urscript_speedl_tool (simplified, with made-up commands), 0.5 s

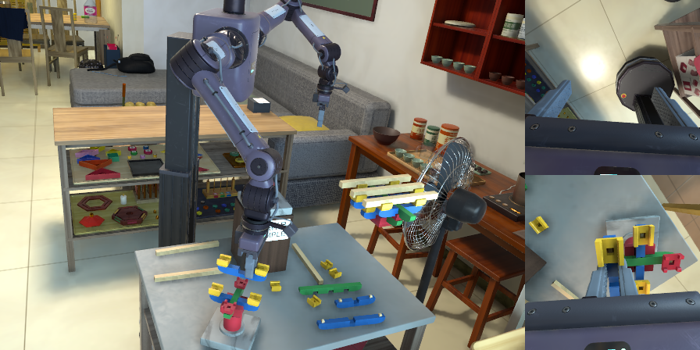R 39 683 940, 0 100 0, -25 0 -97, 14. L 305 564 1886, 0 100 0, -14 0 -99, 110. Base. Camera 854, 4 41 91, 99 -10 0

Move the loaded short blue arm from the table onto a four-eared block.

right: speedl(in_tool([0.000, -0.001, 0.008, 0.00, 0.00, 0.00]), a=5)
right: rq_move(254)
left: speedl(in_tool([0.000, 0.000, 0.000, 0.00, 0.00, 0.00]), a=5)
left: rq_move(0)
set_base([0.000, 0.000, 0.000])
